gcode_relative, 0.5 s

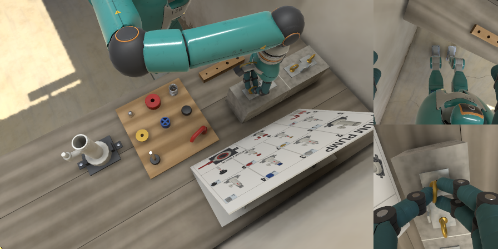R 544 -182 979, 0 1 -100, -85 52 0, 0, tips 0 -9 146, 12 9 147, -12 6 145. L 424 117 1177, 0 0 -100, 0 -100 0, 126, tips 0 75 145, 12 -74 147, -12 -74 147. Camera 601 -567 1568, -23 28 -93, 80 60 -1

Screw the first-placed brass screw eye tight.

T1 G91 G1 X1.0 Y0.5 Z-0.3 A0.0 B0.7 C-59.2 S0.0
